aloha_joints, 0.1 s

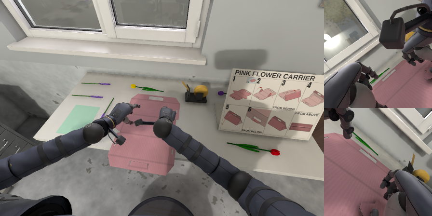R joints 30 4 -61 94 -16 -82 62, 529 57 774, 22 0 -97, 97 -1 22, 31, tips 16 15 107, 16 78 108, 6 44 74, -10 40 66, -21 39 59. L joints 8 59 -39 121 -11 -27 67, 508 199 833, 52 -24 -82, -77 29 -57, 48, tips 15 -4 126, 15 -90 127, 6 -44 74, -10 -40 66, -21 -39 60. Torso joints 656. Base. Head 8 50. Camera 126 11 1363, 64 9 -77, 14 -99 0
[0.134, 1.026, -0.680, 2.113, -0.194, -0.465, 1.163, 0.50, 0.015, -0.004, 0.126, 0.015, -0.090, 0.127, 0.006, -0.044, 0.074, -0.010, -0.040, 0.066, -0.021, -0.039, 0.060, 0.531, 0.061, -1.061, 1.642, -0.273, -1.432, 1.091, 0.32, 0.016, 0.015, 0.107, 0.016, 0.078, 0.108, 0.006, 0.044, 0.074, -0.010, 0.040, 0.066, -0.021, 0.039, 0.059, 0.656, 0.000, 0.000, 0.000, 0.140, 0.873]

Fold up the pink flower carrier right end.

[0.202, 1.108, -0.725, 2.128, -0.031, -0.567, 1.146, 0.49, 0.015, -0.004, 0.123, 0.015, -0.085, 0.117, 0.006, -0.044, 0.074, -0.009, -0.040, 0.066, -0.021, -0.039, 0.060, 0.553, 0.019, -1.058, 1.640, -0.276, -1.474, 1.075, 0.32, 0.017, 0.015, 0.107, 0.016, 0.078, 0.107, 0.006, 0.044, 0.074, -0.010, 0.040, 0.066, -0.021, 0.039, 0.058, 0.656, 0.000, 0.000, 0.000, 0.140, 0.873]
